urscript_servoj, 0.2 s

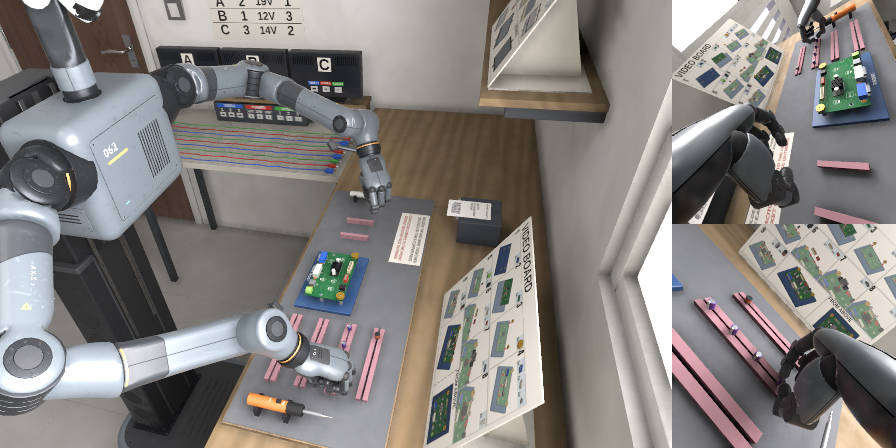R joints 38 63 -75 107 21 -41 68, 552 -179 826, 0 1 -100, 97 25 0, 0, tips 17 34 108, 25 55 109, 6 44 75, -13 40 66. L joints 20 75 -31 105 95 -51 -37, 537 312 913, 0 0 -100, -55 83 0, 16, tips 17 -23 108, 26 -69 109, 6 -44 75, -13 -40 66. Torso joints 713. Base. Camera 752 -691 1653, -24 75 -61, 96 26 -6
servoj([0.6690, 1.0974, -1.3106, 1.8710, 0.3579, -0.7193, 1.1804]) # right
rq_move(255) # right
set_thumb([0.017, 0.034, 0.108]) # right
set_index([0.025, 0.055, 0.109]) # right
set_middle([0.006, 0.044, 0.075]) # right
set_ring([-0.013, 0.040, 0.066]) # right
servoj([0.3460, 1.3005, -0.5457, 1.8320, 1.6631, -0.8873, -0.6443]) # left
rq_move(211) # left
set_thumb([0.017, -0.023, 0.108]) # left
set_index([0.026, -0.069, 0.109]) # left
set_middle([0.006, -0.044, 0.075]) # left
set_ring([-0.013, -0.040, 0.066]) # left
set_torso([0.713])
set_base([0.000, 0.000, 0.0000])

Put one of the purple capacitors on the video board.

rq_move(254) # right
set_thumb([0.017, 0.034, 0.107]) # right
set_index([0.025, 0.053, 0.108]) # right
set_middle([0.006, 0.044, 0.074]) # right
set_ring([-0.013, 0.041, 0.066]) # right
rq_move(212) # left
set_thumb([0.017, -0.024, 0.107]) # left
set_middle([0.006, -0.044, 0.074]) # left
set_base([0.000, 0.000, 0.0001])
